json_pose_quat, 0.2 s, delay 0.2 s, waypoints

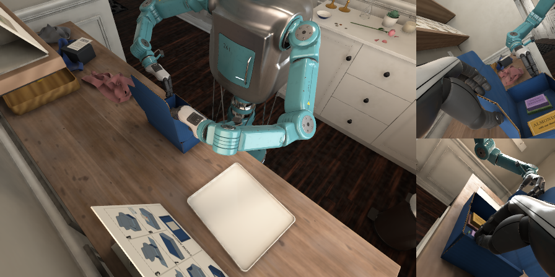R 417 -122 888, 4 37 -93, 9 92 38, 0, tips 15 45 123, 22 52 126, 5 46 124. L 530 128 997, -11 -54 -83, -20 84 -51, 43, tips 15 -17 125, 21 -75 125, 5 -75 125. Base. Camera 836 536 1575, -43 -42 -80, -72 69 3
{"right": {"position": [0.417, -0.122, 0.888], "rotation": [0.011, 0.048, 0.980, 0.191], "gripper": 0.000, "thumb": [0.015, 0.045, 0.123], "index": [0.022, 0.052, 0.126], "middle": [0.005, 0.046, 0.124]}, "left": {"position": [0.530, 0.128, 0.997], "rotation": [0.083, 0.081, -0.954, 0.275], "gripper": 0.043, "thumb": [0.015, -0.017, 0.125], "index": [0.021, -0.075, 0.125], "middle": [0.005, -0.075, 0.125]}, "base": [0.000, 0.000, 0.000]}

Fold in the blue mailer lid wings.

{"right": {"position": [0.416, -0.122, 0.884], "rotation": [0.010, 0.047, 0.981, 0.187], "thumb": [0.016, 0.047, 0.122], "index": [0.020, 0.042, 0.123], "middle": [0.004, 0.046, 0.124]}, "left": {"position": [0.528, 0.124, 1.000], "rotation": [0.102, 0.115, -0.939, 0.309], "gripper": 0.045, "thumb": [0.019, -0.018, 0.125], "index": [0.021, -0.076, 0.125], "middle": [0.003, -0.079, 0.125]}}
